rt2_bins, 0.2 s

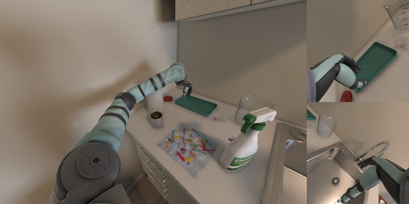R 482 -277 1166, 0 0 -100, 100 0 0, 81, tips 13 -10 103, 18 89 104, 3 90 105. L 631 362 1035, 1 0 -100, -100 -2 -1, 26, tips 12 -20 104, 18 -59 105, 4 -59 105. Base. Head 48 28. Camera 126 66 1374, 52 66 -55, 74 -67 -11

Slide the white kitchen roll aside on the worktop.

0 130 128 127 128 128 128 0 128 128 128 128 128 128 128 128 128 130 128 127 128 128 128 172 128 128 128 128 128 128 128 128 128 128 128 128 128 128
